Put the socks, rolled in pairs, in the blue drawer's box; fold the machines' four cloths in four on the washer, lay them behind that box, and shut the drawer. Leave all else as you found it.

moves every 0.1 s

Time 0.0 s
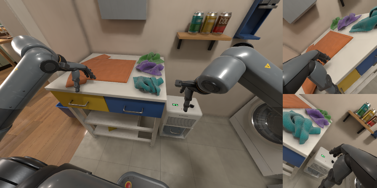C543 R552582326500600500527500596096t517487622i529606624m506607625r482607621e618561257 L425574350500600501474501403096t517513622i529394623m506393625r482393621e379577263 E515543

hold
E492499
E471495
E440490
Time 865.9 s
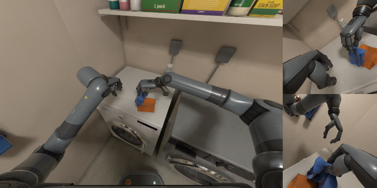C546 R499615358462592509410461520000t517536625i524553625m506553626r487547621e601570289 L462601352503600509470510405031t517477624i526429625m506429625r485429621e408608267 E500546

R513510497501500504500
R513509497501500504500
R513510497500500504500
R514510497500500504500
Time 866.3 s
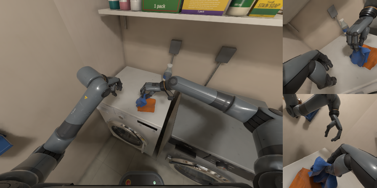C546 R505619357457590510412456519000t517536625i524553625m506553626r487547621e605574284 L462600352503600509470510405031t517477624i526429625m506429625r485429621e408608267 E500546

R513510498501500504500
R513510498501500504500
R513510497501500504500
R513510497501500505500
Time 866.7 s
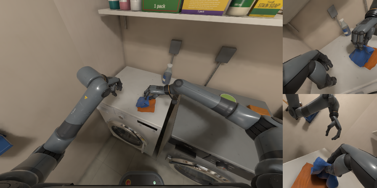C546 R511623356451587511415450519000t517536625i524553625m506553626r487547621e607579279 L462601352503600509470510405031t517477624i526429625m506429625r485429621e408608267 E500546

R513510498501500505500
R513511498501500505500
R513510498501500505500e501510490
R514510497501499505500e501509490
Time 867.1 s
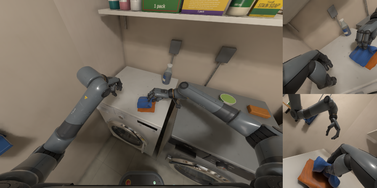C546 R516628355445582513420443518000t517536625i524553625m506553626r487547621e607585273 L462601352503600509470510405031t517477624i526429625m506429625r485429621e408608267 E500546

R514509497501499506500
R513508497501500506500
R508505499
R502502500500500501500
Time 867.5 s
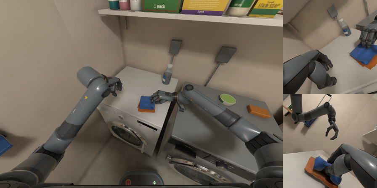C546 R521631354439578514424437517000t517536625i524553625m506553627r487547621e607589269 L462601352503600509470510405031t517477624i526429625m506429625r485429621e408608267 E500546

R500500500
hold
hold
R501500499499500495500t502518493i499492496m500494496r500504500
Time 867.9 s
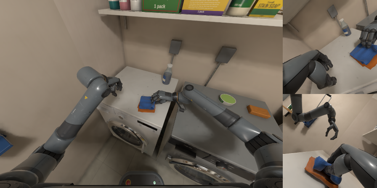C546 R521631354439578513424437517000t517537625i524553625m506553627r487547621e607589269 L462601352503600509470510405031t517477624i526429625m506429625r485429621e408608267 E500546

R501500499498500490500t501505497i500502498m500503497r499508500
R500500499498500488500t500495499i501509500m500509498r499512501
R500500499498500488500t500502500i500501500m500501499r500505500
R500499499498500489500t500495500i500505500m500504500r499506500
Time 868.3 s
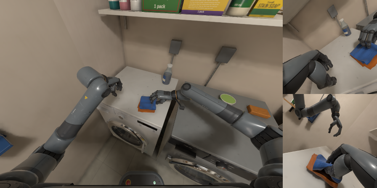C546 R522632353452587511415451518007t517535624i525559625m506559624r487557621e610582273 L462601352503600509470510405031t517477624i526429625m506429625r485429621e408608267 E500546

R500499499497500490500t500492500i501507500m500507500r499508500
R500499500498500490500t500486500i501514500m500513500r499515500
R499499500498500489500t500487500i501512500m500513500
R499499499498500489500m500508500r499508500e500481511
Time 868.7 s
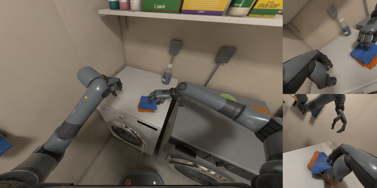C546 R522632353467594507408466520028t517524624i526570625m506569625r485570621e610575277 L462601352503600509470510405031t517477624i526429625m506429625r485429621e408608267 E500546

R499499499498500490500t500501500i500499500m500499500r500499500
R499500499498500492500t500497500i500503500m500502500r500503500
R499500499498500493500t500492500i501508500m500508500r499508500
R499500500499500493500t500490500i501510500m500510500r499510500
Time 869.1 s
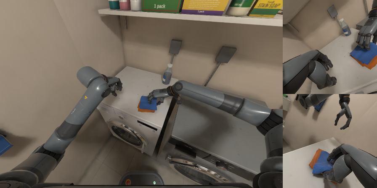C546 R523632353479598504405479521037t517520624i526574625m506574625r485574621e609570280 L462601352503600509470510405031t517477624i526429625m506429625r485429621e408608267 E500546

R498500500499500494500
R498501499499500494500
R499501499499500493500
R498502500498500493500
